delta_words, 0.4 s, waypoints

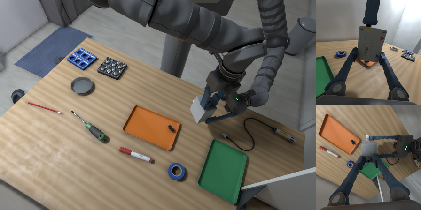R 232 534 337, 1 100 1, 89 -2 45, 25. L 251 635 358, -94 0 -33, -33 0 94, 69. Camera 1517, 9 86 51, 100 -10 0

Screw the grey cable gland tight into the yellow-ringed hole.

R left 1 tipnear 1 ccw 60 tipright 1 L right 0 tipaway 0 close 10
